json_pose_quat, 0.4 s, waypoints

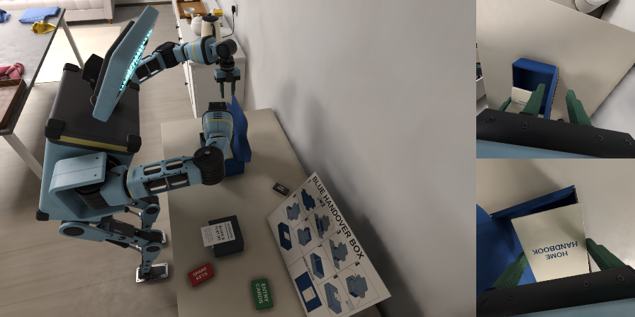R 487 43 116, 0 0 -100, -100 2 0, 104. L 577 247 246, -2 -18 -98, 100 5 -3, 40. Base. Camera 335 -793 997, 19 63 -75, 97 -25 3
{"right": {"position": [0.487, 0.043, 0.116], "rotation": [0.001, 0.700, -0.714, -0.002], "gripper": 0.104}, "left": {"position": [0.577, 0.247, 0.246], "rotation": [0.052, 0.684, 0.724, -0.073], "gripper": 0.040}, "base": [0.000, 0.000, 0.000]}

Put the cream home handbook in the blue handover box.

{"right": {"position": [0.495, 0.074, 0.114], "rotation": [-0.001, 0.724, -0.690, 0.002], "gripper": 0.098}, "left": {"position": [0.577, 0.247, 0.247], "rotation": [0.053, 0.684, 0.724, -0.073]}}
